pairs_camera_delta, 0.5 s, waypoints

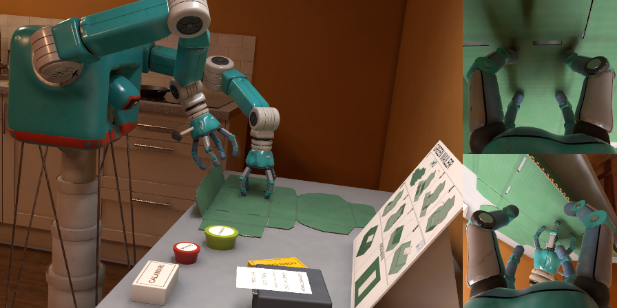R -33 14 1430, 41 90 12, 17 -20 97, 75, tips 0 -44 123, 49 0 123, 0 44 123, -45 0 123. L 75 108 1544, -9 97 21, 80 -5 59, 76, tips 0 45 123, 45 0 123, 0 -45 123, -43 0 123. Base. Camera 433, 9 -97 -21

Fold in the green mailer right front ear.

R: position x=-33 y=+27 z=-115 rotation rx=+10.5 ry=+27.2 rz=+26.2 grip=+1 index index_x=-4 index_y=+0 index_z=+0 middle middle_x=+0 middle_y=+0 middle_z=+0 ring ring_x=+0 ring_y=+0 ring_z=+0 | L: position x=-2 y=+16 z=+4 rotation rx=+0.5 ry=+0.0 rz=+0.2 grip=+1 index index_x=-5 index_y=+0 index_z=+1 middle middle_x=+0 middle_y=-1 middle_z=+1 ring ring_x=-17 ring_y=+0 ring_z=+1 | base forward=+0 left=+0 turn_left=+0.0
